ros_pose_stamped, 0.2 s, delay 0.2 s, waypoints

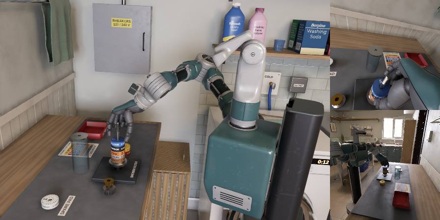R 457 22 151, 2 33 -94, 100 -9 -1, 40, tips 15 9 124, 15 84 125, 6 43 74, -10 40 66, -21 39 60. Base. Camera -74 754 580, 41 -84 -34, -89 -45 5
pose: {position: {x: 0.4573, y: 0.0223, z: 0.1506}, orientation: {x: -0.729, y: -0.664, z: -0.121, w: 0.117}}
gripper: {position: 0.0401}
thumb: {thumb_x: 0.0150, thumb_y: 0.0088, thumb_z: 0.1243}
index: {index_x: 0.0153, index_y: 0.0844, index_z: 0.1254}
middle: {middle_x: 0.0064, middle_y: 0.0433, middle_z: 0.0740}
ring: {ring_x: -0.0096, ring_y: 0.0402, ring_z: 0.0662}
little: {little_x: -0.0210, little_y: 0.0394, little_z: 0.0598}
base: {forward: 0.0000, left: 0.0000, turn_left: 0.000}

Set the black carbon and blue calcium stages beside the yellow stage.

pose: {position: {x: 0.4573, y: 0.0223, z: 0.1226}, orientation: {x: -0.731, y: -0.661, z: -0.123, w: 0.118}}
gripper: {position: 0.0399}
thumb: {thumb_x: 0.0149, thumb_y: 0.0086, thumb_z: 0.1243}
index: {index_x: 0.0153, index_y: 0.0846, index_z: 0.1254}
middle: {middle_x: 0.0064, middle_y: 0.0436, middle_z: 0.0734}
ring: {ring_x: -0.0096, ring_y: 0.0404, ring_z: 0.0658}
little: {little_x: -0.0217, little_y: 0.0394, little_z: 0.0593}
base: {forward: 0.0002, left: -0.0001, turn_left: 0.000}
